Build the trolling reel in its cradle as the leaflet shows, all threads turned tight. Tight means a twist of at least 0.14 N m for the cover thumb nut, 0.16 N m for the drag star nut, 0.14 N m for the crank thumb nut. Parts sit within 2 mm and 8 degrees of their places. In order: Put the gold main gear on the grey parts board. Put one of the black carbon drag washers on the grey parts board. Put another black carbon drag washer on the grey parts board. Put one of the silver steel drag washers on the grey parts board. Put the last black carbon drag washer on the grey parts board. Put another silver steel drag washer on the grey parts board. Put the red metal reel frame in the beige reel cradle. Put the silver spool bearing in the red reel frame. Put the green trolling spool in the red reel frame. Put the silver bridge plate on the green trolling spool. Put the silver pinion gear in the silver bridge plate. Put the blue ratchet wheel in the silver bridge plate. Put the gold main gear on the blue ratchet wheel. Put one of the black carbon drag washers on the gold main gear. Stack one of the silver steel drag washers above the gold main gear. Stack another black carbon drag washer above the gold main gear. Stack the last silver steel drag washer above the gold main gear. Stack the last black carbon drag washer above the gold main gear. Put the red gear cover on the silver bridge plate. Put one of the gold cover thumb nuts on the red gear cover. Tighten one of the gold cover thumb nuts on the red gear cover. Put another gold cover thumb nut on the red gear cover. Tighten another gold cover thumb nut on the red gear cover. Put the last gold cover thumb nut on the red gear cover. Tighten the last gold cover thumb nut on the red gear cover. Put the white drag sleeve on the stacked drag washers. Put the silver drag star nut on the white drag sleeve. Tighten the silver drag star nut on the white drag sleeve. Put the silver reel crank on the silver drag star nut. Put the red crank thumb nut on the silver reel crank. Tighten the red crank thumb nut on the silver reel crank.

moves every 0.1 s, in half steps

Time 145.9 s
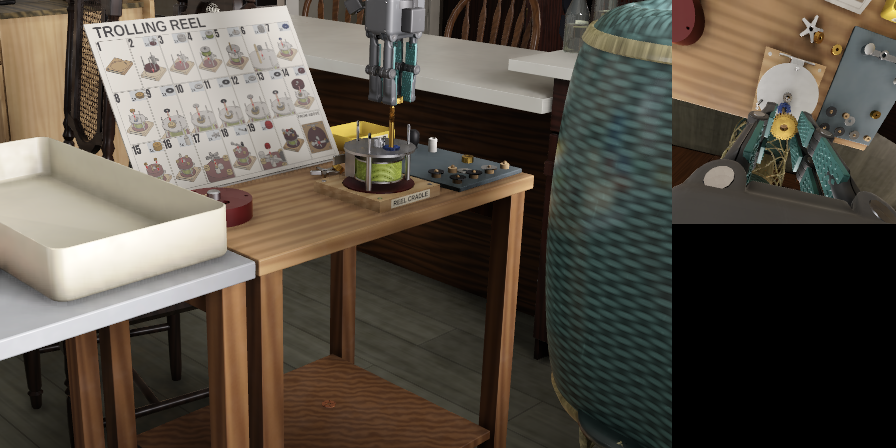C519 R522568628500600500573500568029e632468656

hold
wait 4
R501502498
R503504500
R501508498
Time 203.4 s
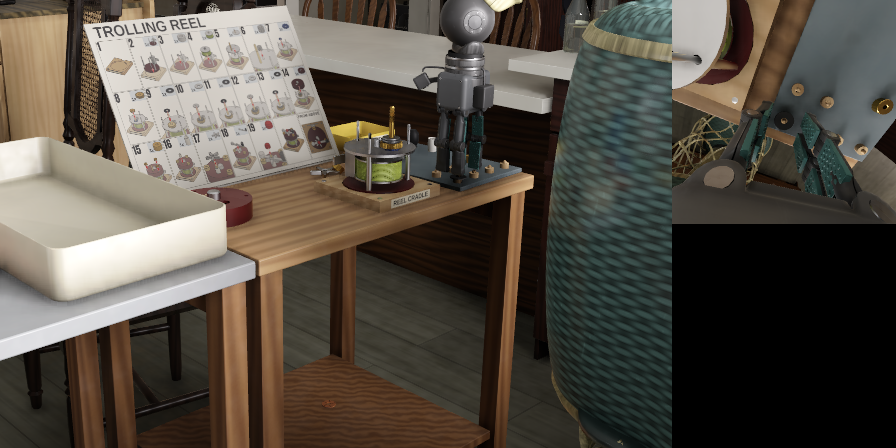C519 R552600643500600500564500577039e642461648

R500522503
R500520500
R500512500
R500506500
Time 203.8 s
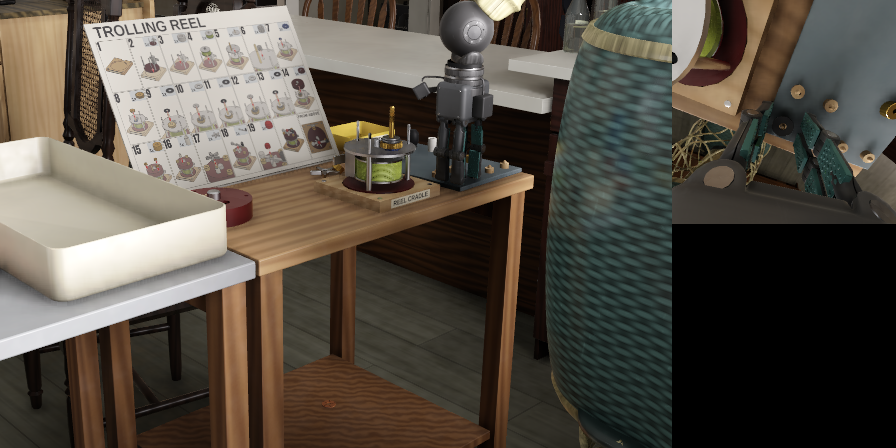C519 R552604643500600500564500577039e639462649

hold
hold
R500498500500500500481
hold
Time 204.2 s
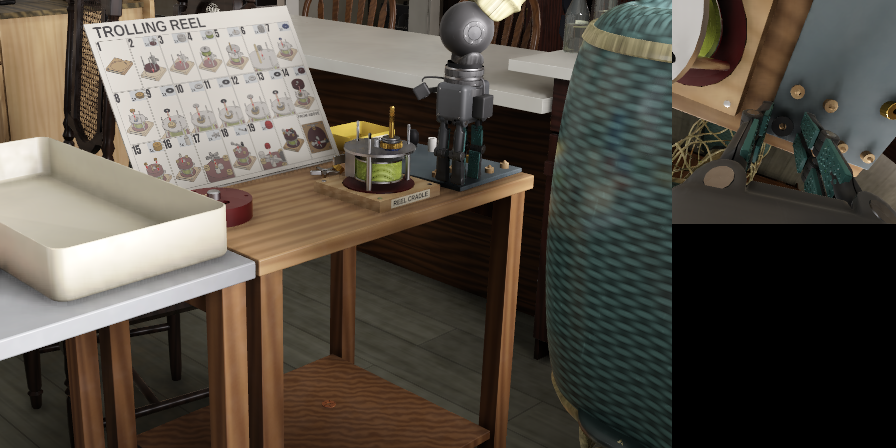C519 R552604643500600500564500577031e638462649

hold
hold
hold
hold
R500486497
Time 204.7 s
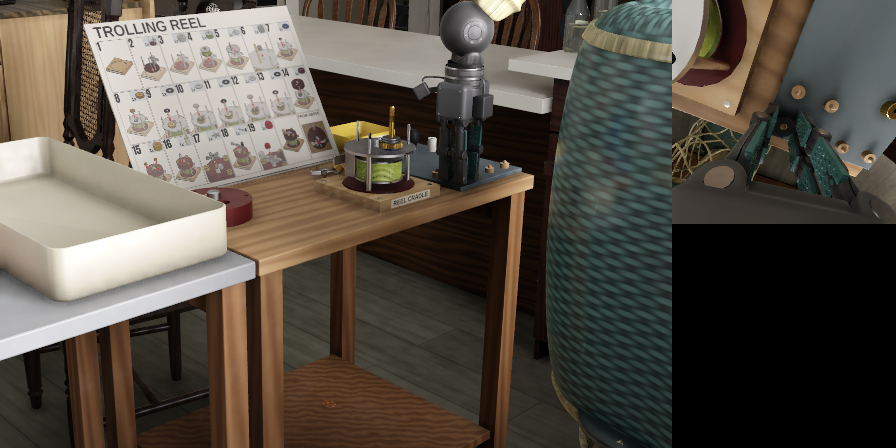C519 R552604643500600500564500577024e639462649

R500470497e524498495
R497452498e534496491
R491440496e535494487
R478422489e530488480
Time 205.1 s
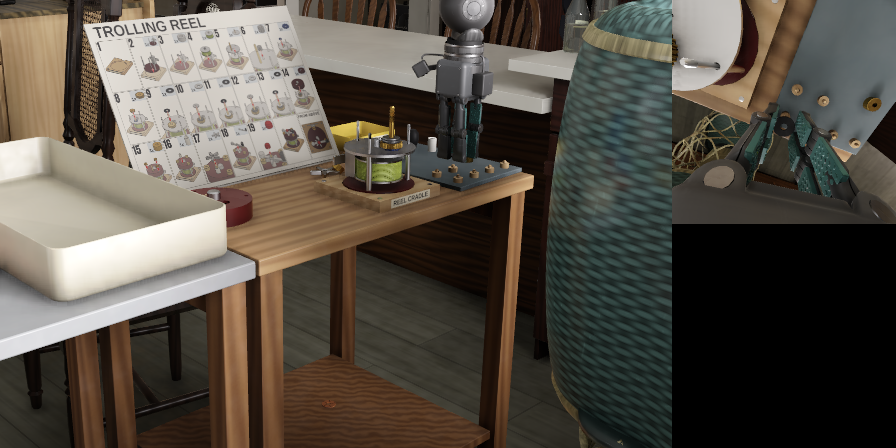C519 R551593643500600500564500577024e645461647

R465408481e519484475
R451408475e501482473
R442414471e482480474
R431426465e462480474
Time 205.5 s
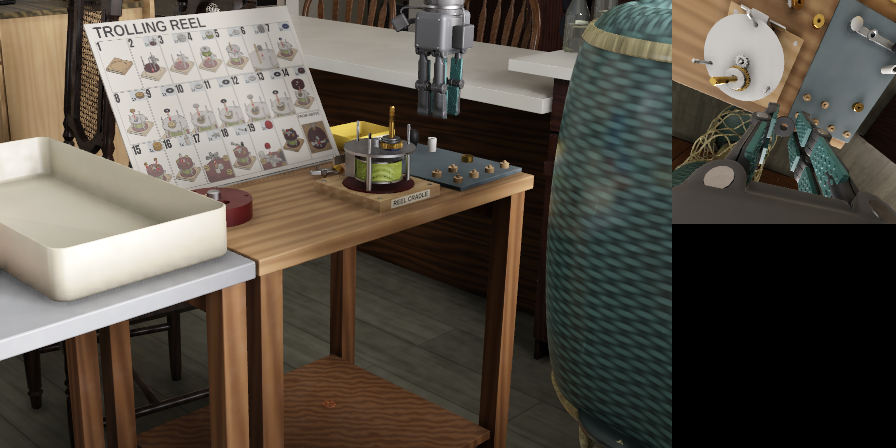C519 R540573637500600500564500577024e646457641

R424440462e447482474
R425464463e437486480
R434484467e440490487
R454502478e452496494
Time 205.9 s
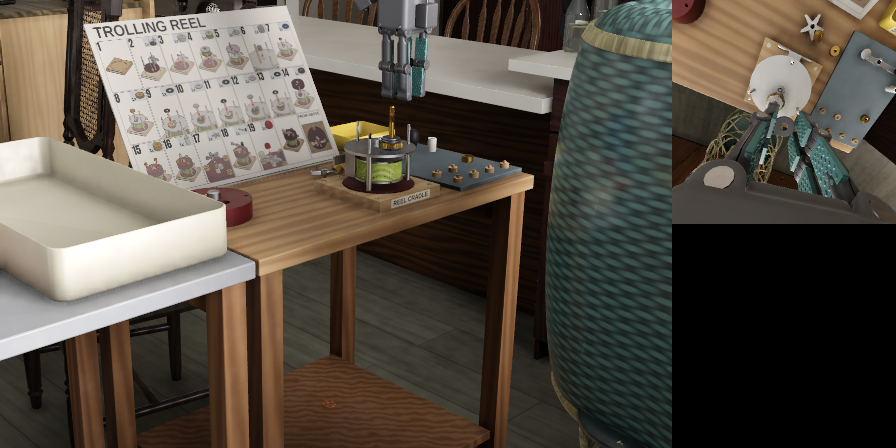C519 R526567630500600500564500577024e634453636

R473510487e467500497
R488508493e484502501
hold
hold
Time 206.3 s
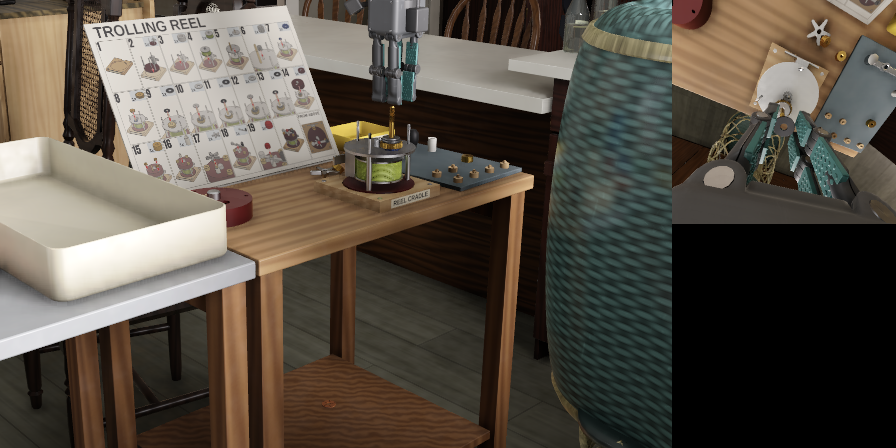C519 R523568628500600500564500577024e629453636

hold
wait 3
R498502499
R495502496
R495504496
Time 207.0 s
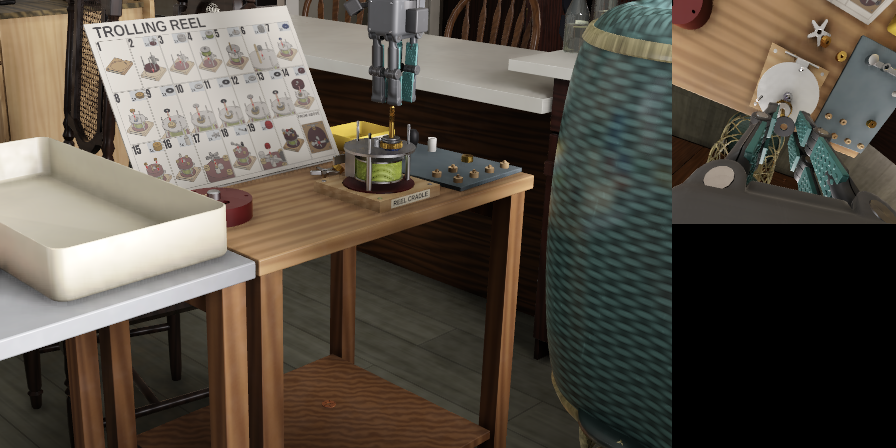C519 R523568628500600500564500577024e629453636

R497506498
R500510500
R500510500
R501508498
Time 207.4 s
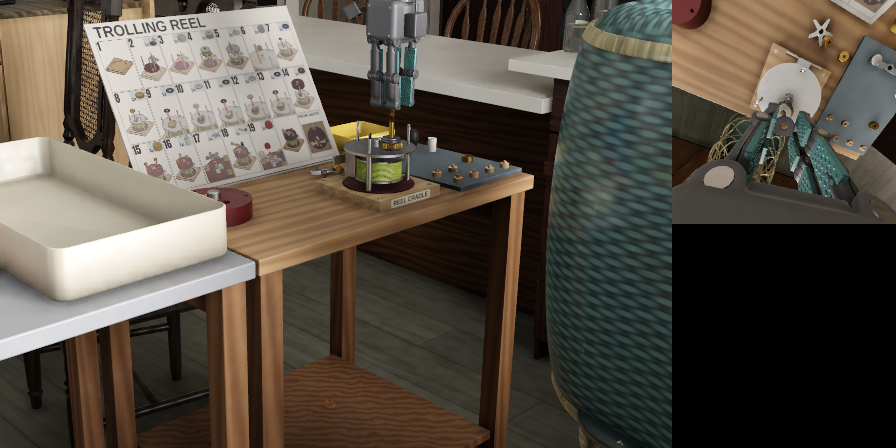C519 R523570628500600500564500577024e628453636

R501508498
R500508500
R498510499
hold
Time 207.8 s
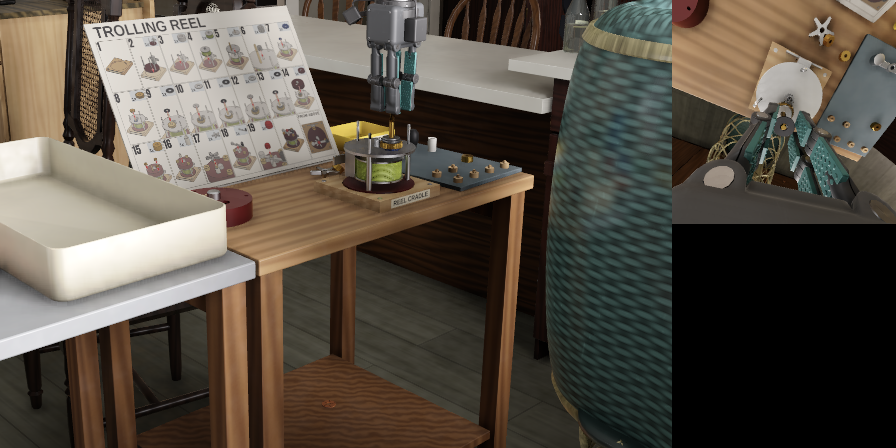C519 R523572628500600500564500577024e627453636

hold
R500500500
hold
hold
R501512498
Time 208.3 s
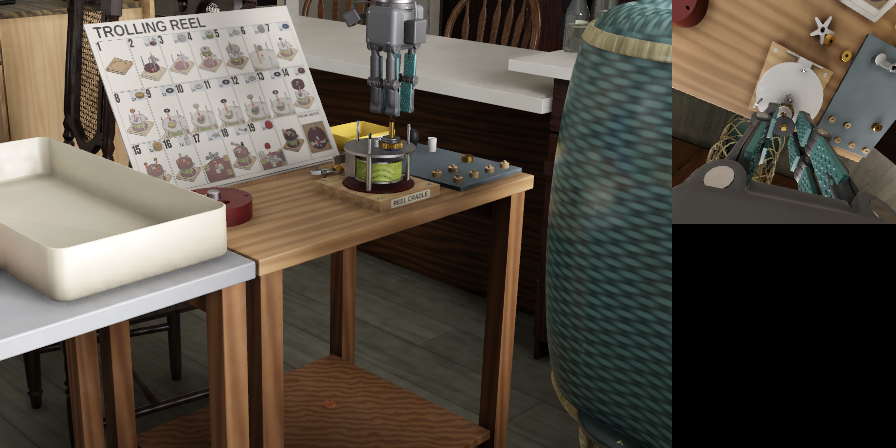C519 R522572628500600500564500577024e626453636

R501526498
R500538500e480508507
R498542499e476508509
R500532500e481506505
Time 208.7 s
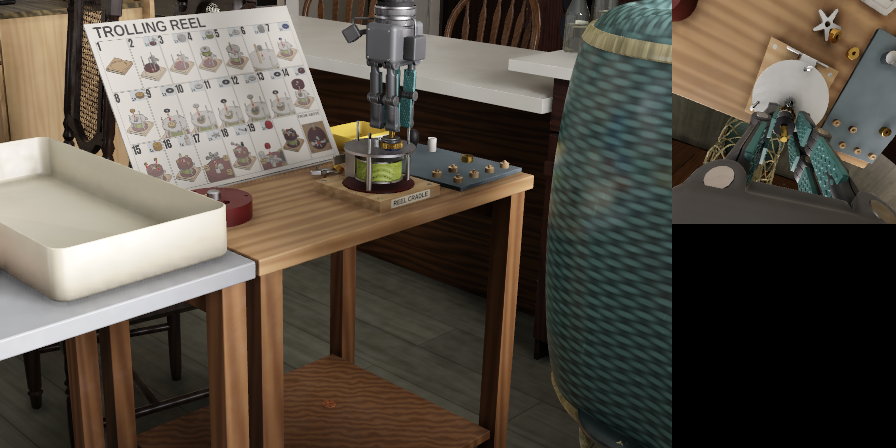C519 R523580628500600500564500577024e622455637

R500520500e488504503
R500510500e493502502
R500506500e496502502
hold
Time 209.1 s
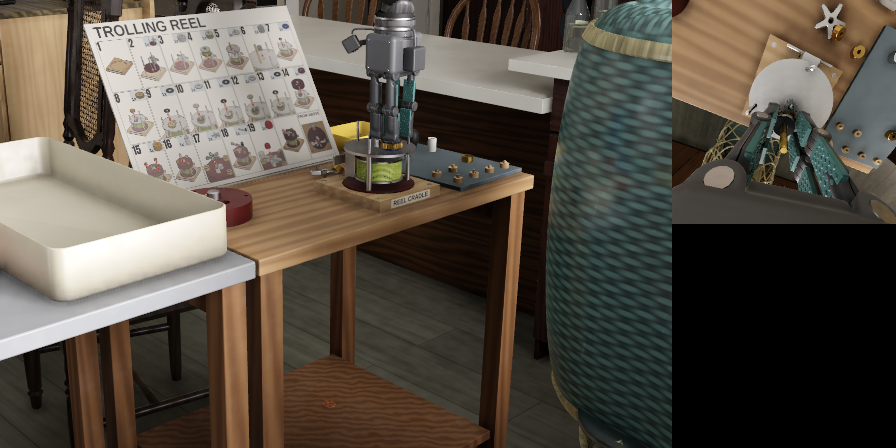C519 R523583628500600500564500577024e621455638

hold
hold
R500500500500500500510
R500500500500500500508
hold
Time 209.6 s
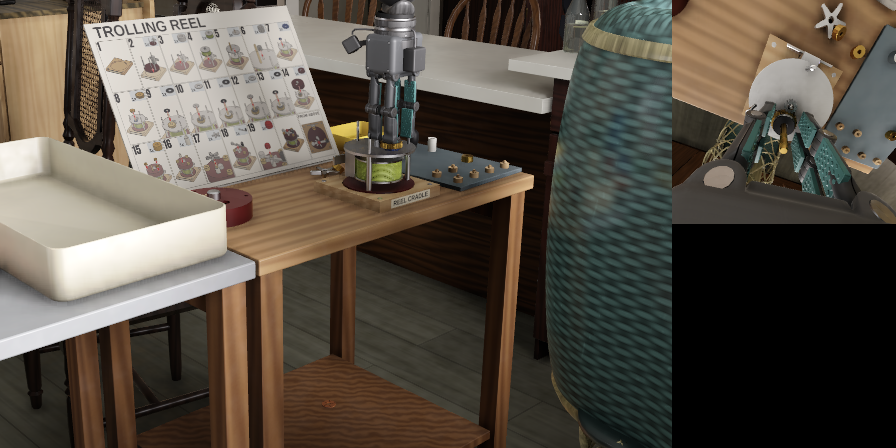C519 R523583628500600500564500577034e621455638

hold
hold
hold
R500480500
R500456500
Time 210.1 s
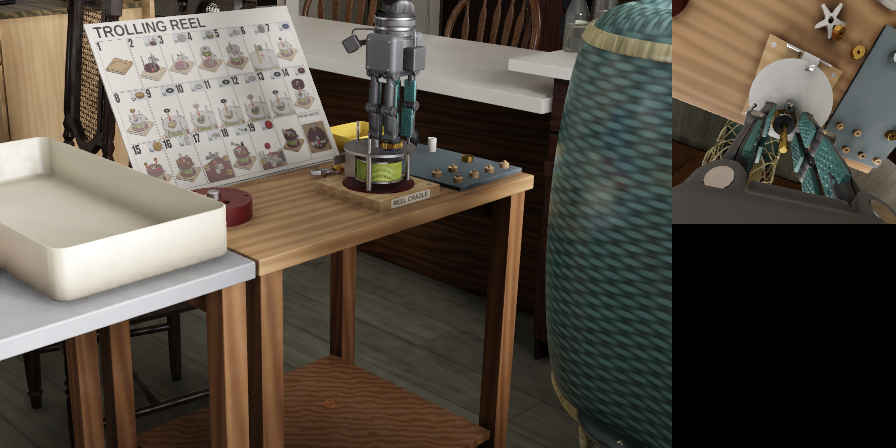C519 R522582628500600500564500577033e621455638

R501434498e534490491
R495428496500500500507e533490490
R477442490e505492486
R456468482501502498500e469494484
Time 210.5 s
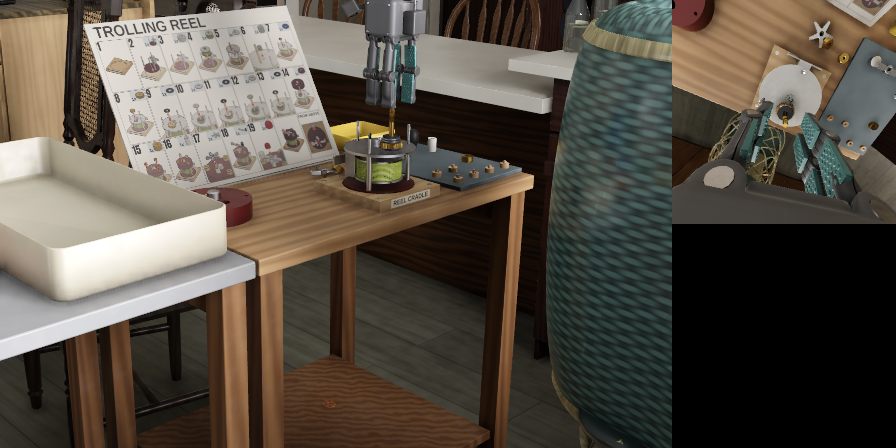C519 R521568627499600500564500577039e627453635

R425498473501504498500e426498481
R404520464500506500500e396504478
R396534461500506500500e384512477
R396540461500506500500e385518475
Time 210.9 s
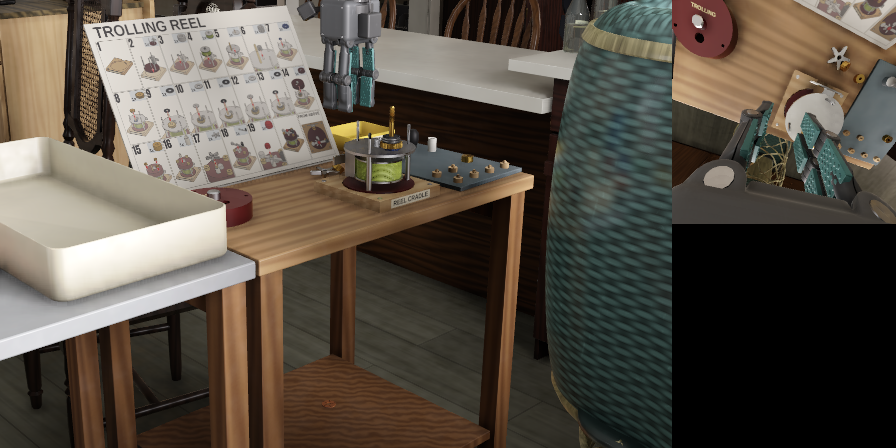C519 R503570621501600500567499574040e607453631

R399546461499506502500e388524475
R401548462500506503500e391528475
R401550465500506503500
R401552465499506502500
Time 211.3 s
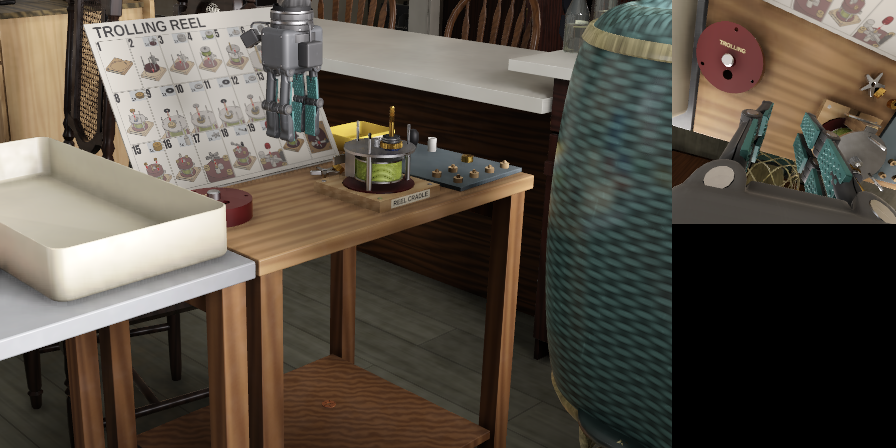C519 R481580613501600500570499571040e583459625

R402554463499504502500
R405552463500504503500e405548473
R417546467500504503500e420546477
R433538476500504503500e435538480
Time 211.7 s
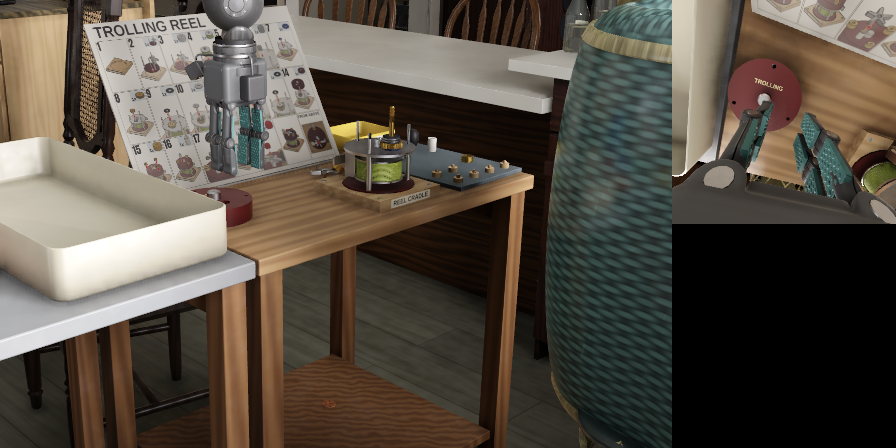C519 R462591605501600500572499569040e563469619

R452528484e454528485
R470518490e473518489
R486508495e488510496
R496502499500502500500
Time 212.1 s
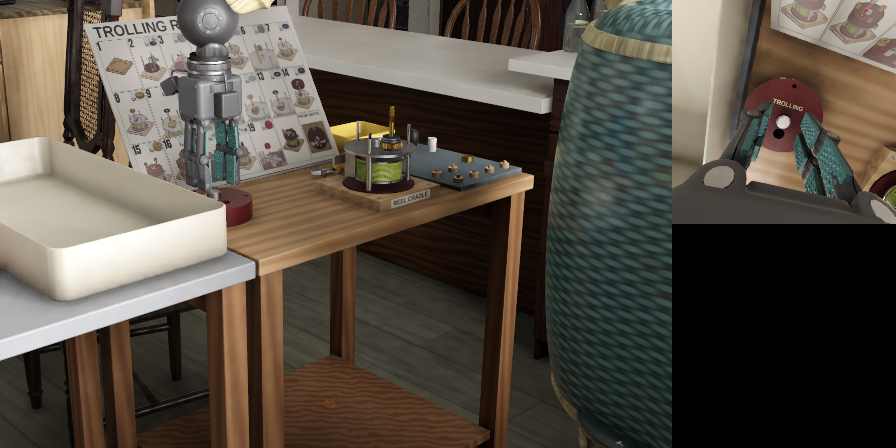C519 R454595602500600500573500568040e556474617

hold
hold
hold
hold
hold
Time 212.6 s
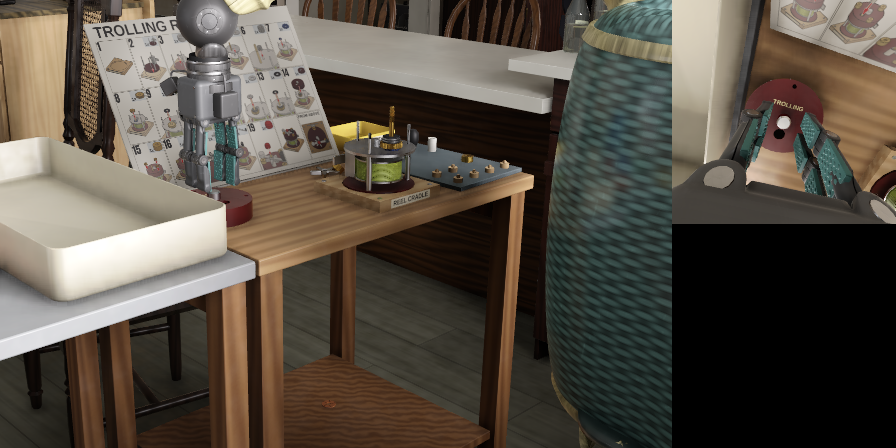C519 R454595602501600500574500568040e556474617

R500514500500498500490
R502528501
R503526500
R501514498
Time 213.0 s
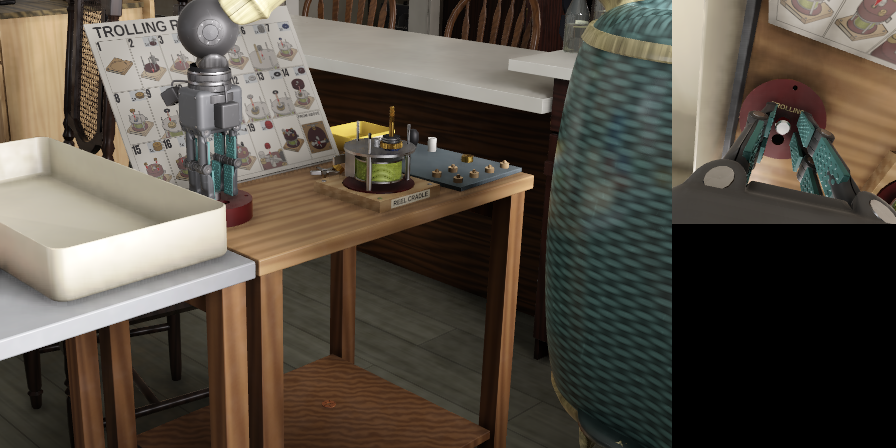C519 R455600603501600500573500568029e554475617

hold
hold
R499500502502500501479
R500500500
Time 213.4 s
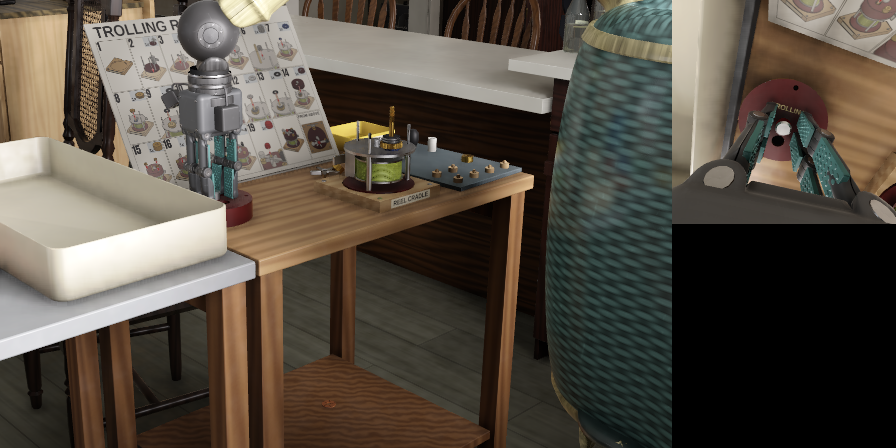C519 R455600603500600500573500568027e554475617

hold
hold
hold
hold
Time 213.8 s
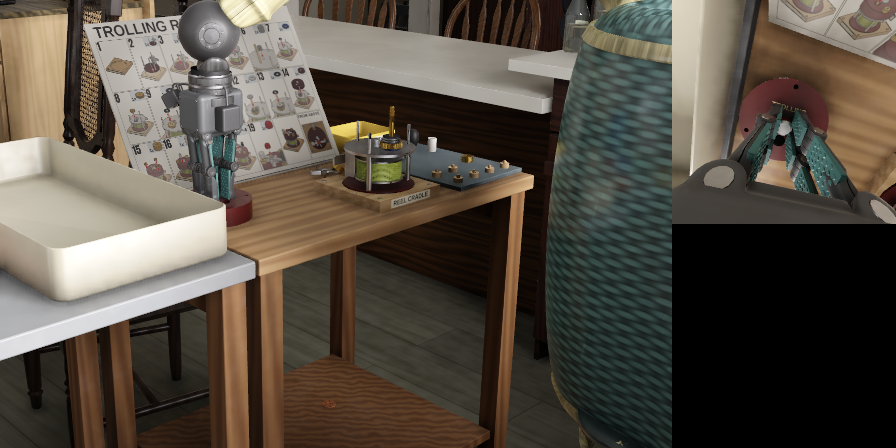C519 R455600602500600501573499568016e554475616

R509478504
R521454509
R539434518e555462520
R555426524
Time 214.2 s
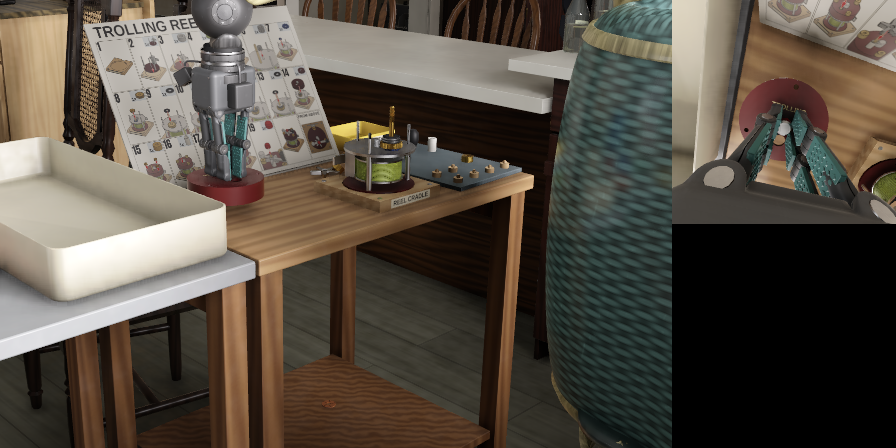C519 R460590605500600501573500568016e561470618

R567422534
R576422535498500499500
R583422536
R585426540e603460526
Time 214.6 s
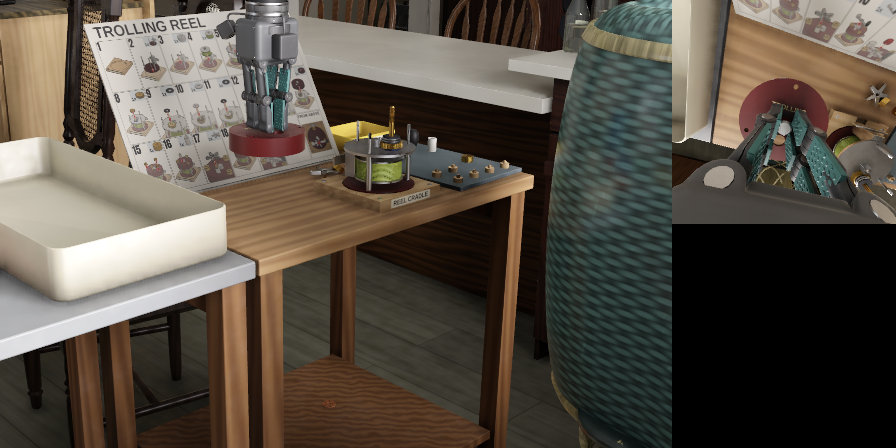C519 R477574613499600500573501568016e580460622

R590432541e605466527
R593438543e607470524
R596446546501498498500e609476523
R599458545e607482524
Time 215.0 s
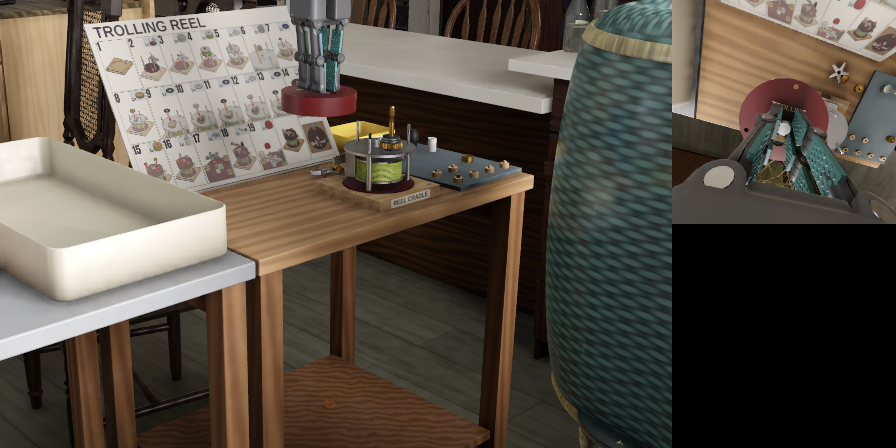C519 R496561622499600500572501569016e603453628

R602480548e603490526
R600504546
R581532539
R555546527
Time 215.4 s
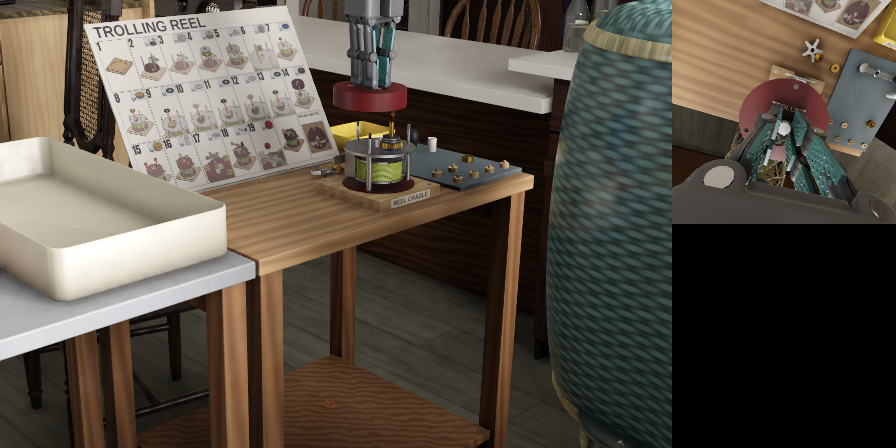C519 R515564631499600500572501569016e623452633

R529546515
R517532508
R506516502
R503504500
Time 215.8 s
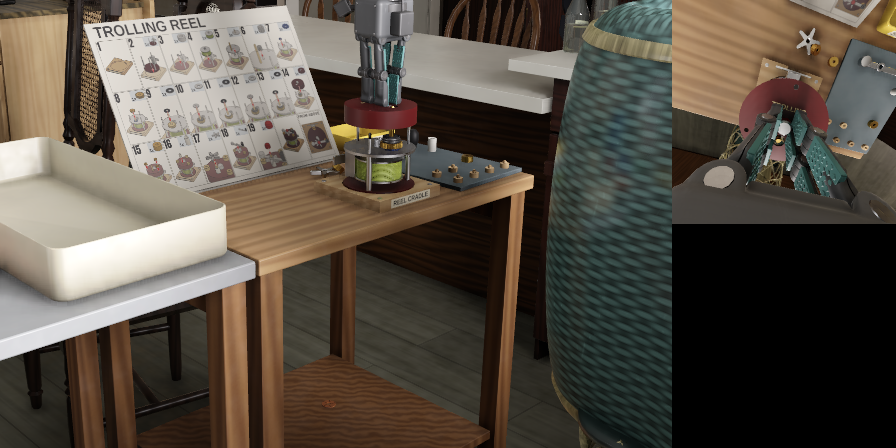C519 R518570633500600501572500569016e624453635

hold
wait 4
R500500500
R500502500
R501506498e500506510
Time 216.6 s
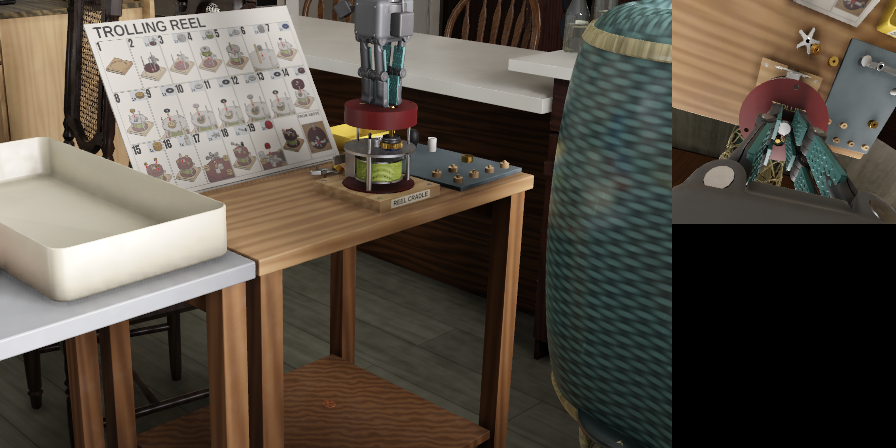C519 R518570633500600501572500569016e624453635

R501508498e498506509
R500508500e496502505
R498506499e496502502
R498508499e494502501
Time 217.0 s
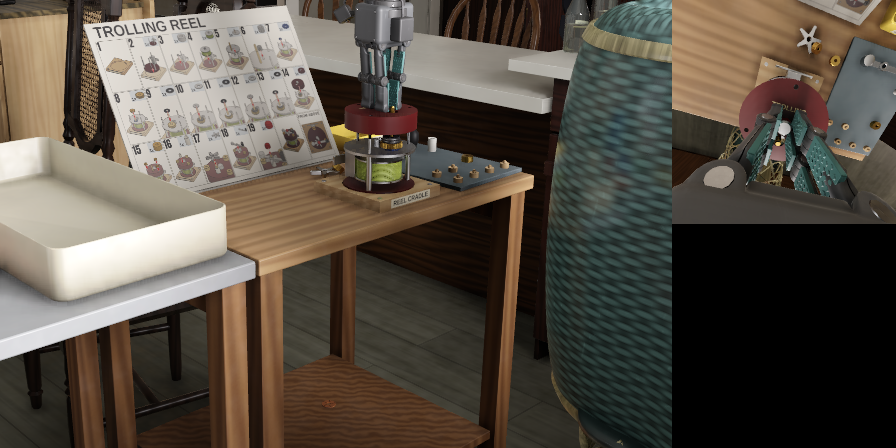C519 R518572632500600501572500569016e623454636

R500508500e496502499
R500506500
hold
hold
hold
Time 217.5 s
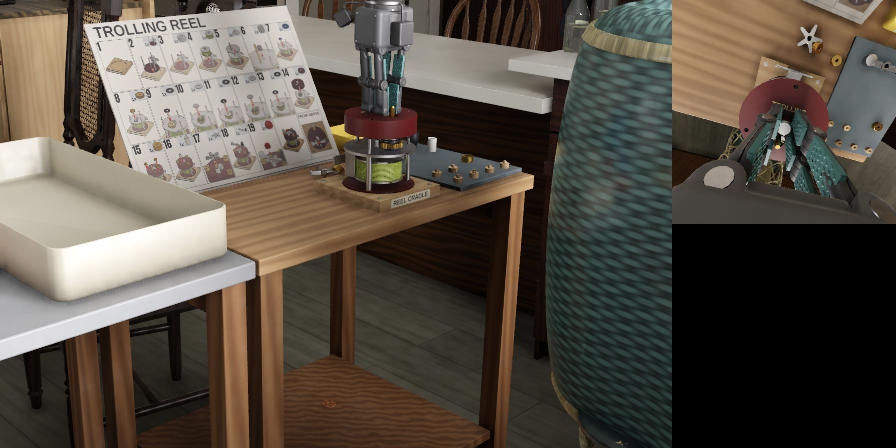C519 R518574633500600501572500569016e622454636

R500516500
R500532500
R498534499
R498522499
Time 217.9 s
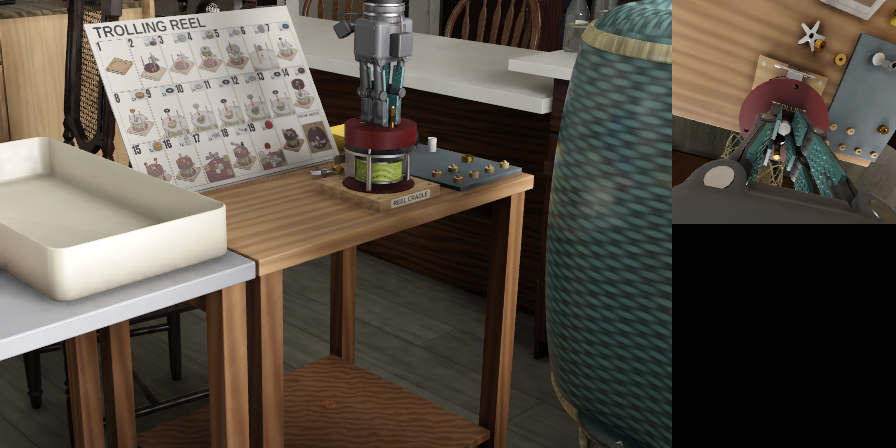C519 R518578632500600500573500569016e620454636

R501516498
R500508500
hold
hold
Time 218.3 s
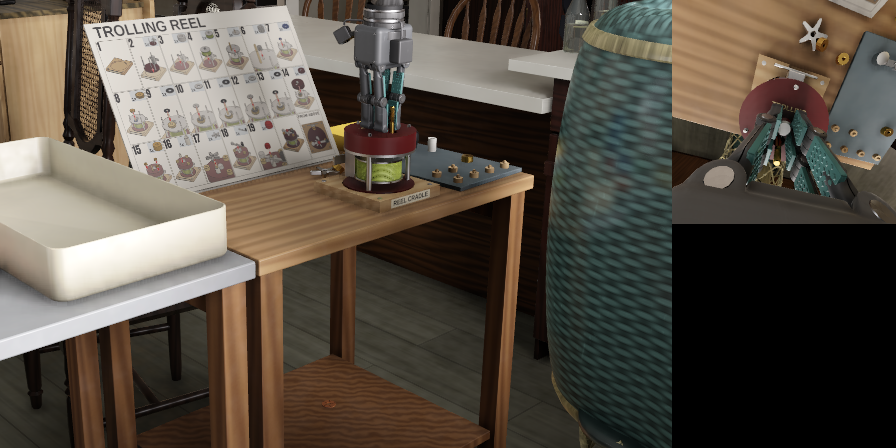C519 R518580632500600501572500569016e618455636

R500500500
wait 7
R500500500500500500510
R500500500500500500507
hold
